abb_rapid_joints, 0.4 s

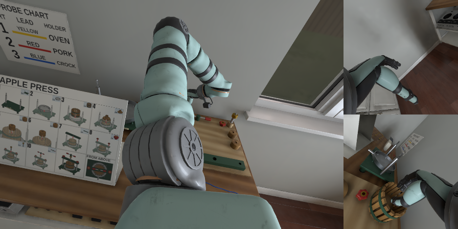R joints 143 96 87 97 -43 -116 -108, 31 -664 952, 22 -11 -97, 89 -38 25, 28, tips 13 19 105, 18 60 105, 3 60 105. L joints -15 92 49 125 115 -93 62, 396 396 1072, 0 0 -100, -100 0 0, 81, tips 13 10 103, 18 -89 104, 3 -89 105. Torso joints 209. Base. Head -85 38. Camera 86 -86 1343, -3 -79 -62, -98 -9 17
T_ROB_R: MoveAbsJ [143.5,96.2,86.6,97.4,-43.0,-115.6,-107.7], vmax, fine, tool0;
T_ROB_R: g_MoveTo 28.3;
T_ROB_R: Set_thumb [12.9,18.7,104.6];
T_ROB_R: Set_index [17.5,59.5,104.9];
T_ROB_R: Set_middle [3.5,59.7,104.9];
T_ROB_L: MoveAbsJ [-15.0,92.0,49.0,124.9,114.8,-92.8,61.6], vmax, fine, tool0;
T_ROB_L: g_MoveTo 80.6;
T_ROB_L: Set_thumb [12.7,10.3,103.3];
T_ROB_L: Set_index [17.8,-89.0,104.3];
T_ROB_L: Set_middle [3.5,-89.5,105.3];
Set_torso [209.3];
Set_base [0.0,0.0,0.0];
Set_head [-85.0,38.0];

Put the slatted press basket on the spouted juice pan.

T_ROB_R: MoveAbsJ [144.1,101.3,88.1,93.6,-39.9,-109.5,-107.1], vmax, fine, tool0;
T_ROB_R: g_MoveTo 28.2;
T_ROB_R: Set_thumb [13.0,19.0,103.9];
T_ROB_R: Set_index [17.5,59.7,105.0];
T_ROB_R: Set_middle [3.5,59.8,105.0];
Set_head [-84.9,38.0];
